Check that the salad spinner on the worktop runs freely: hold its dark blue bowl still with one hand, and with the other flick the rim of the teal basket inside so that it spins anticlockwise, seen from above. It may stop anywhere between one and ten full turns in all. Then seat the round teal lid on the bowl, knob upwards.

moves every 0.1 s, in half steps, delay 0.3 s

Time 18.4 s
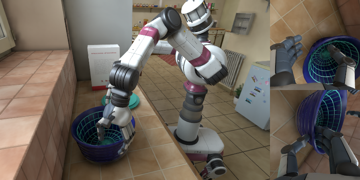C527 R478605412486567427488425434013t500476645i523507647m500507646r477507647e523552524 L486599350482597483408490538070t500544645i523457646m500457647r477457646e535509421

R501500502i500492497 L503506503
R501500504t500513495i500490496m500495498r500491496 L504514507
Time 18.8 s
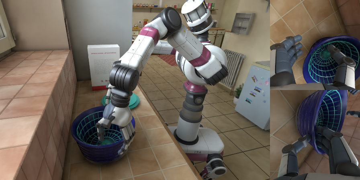C527 R478605412487567427488426434005t500481643i523506646m500503645r477506646e523552524 L486599350482597483408489538070t500544645i523457646m500457647r477457646e535509421

R499500502500500500500
hold
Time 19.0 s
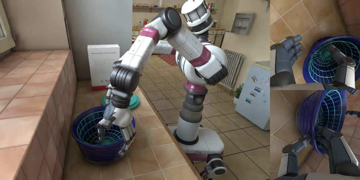C527 R478606412487567427488426434003t500482643i523506646m500502644r477506646e523552524 L487601351482597483408489537070t500544645i523457646m500457647r477457646e535509421

hold
R500500500 L502514506499496502500
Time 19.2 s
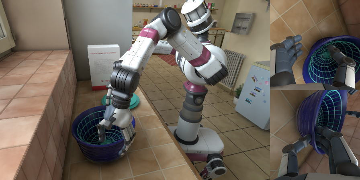C527 R478605413487567427488426434003t500482643i523506646m500502644r477505646e523552524 L487602351482597483408489538070t500544645i523457646m500457647r477457646e535509421

L503526510497494505500
L502524508
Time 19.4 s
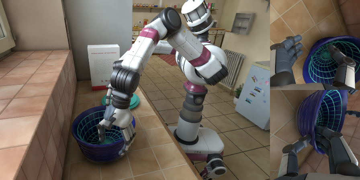C527 R478605413487567427488426434003t500482643i523506646m500502644r477506646e523552524 L487602351482597483408489538070t500544645i523457646m500457647r477457646e535509421

L501514504499498502500
L500506500
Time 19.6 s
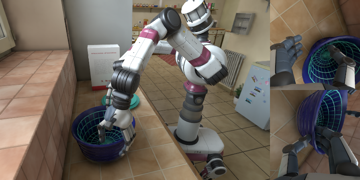C527 R478605413487567427488426434003t500482643i523506646m500502644r477506646e523552524 L487603352481597482407489536070t500544645i523457646m500457647r477457646e534509422

hold
hold
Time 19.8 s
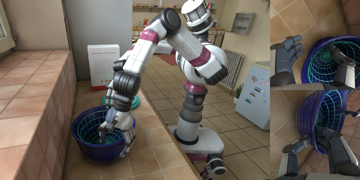C527 R478606413487567427488426434003t500482643i523506646m500502644r477506646e523552524 L487606353480596482407488535070t500544645i523457646m500457647r477457646e534510422

hold
Le513488481
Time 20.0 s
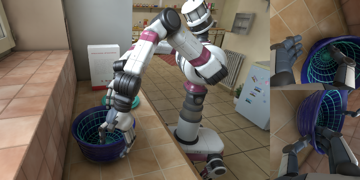C527 R478605413487567427488426434003t500482643i523506646m500502644r477506646e523552524 L487606353480596481407487535070t500545645i523457646m500457647r477457646e534510422

Le525478463
Le530474460
Lt500499500e527480459
